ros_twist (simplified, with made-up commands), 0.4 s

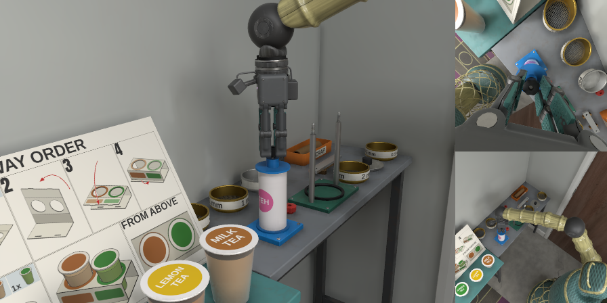R 760 97 195, -1 0 -100, 75 -66 -1, 28. Camera 167 715 462, 73 -61 -31, -65 -76 -4

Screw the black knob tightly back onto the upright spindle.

twist: {linear: {x: 0.002, y: -0.002, z: 0.007}, angular: {x: -0.01, y: -0.01, z: -0.42}}
gripper: {position: 0.023}
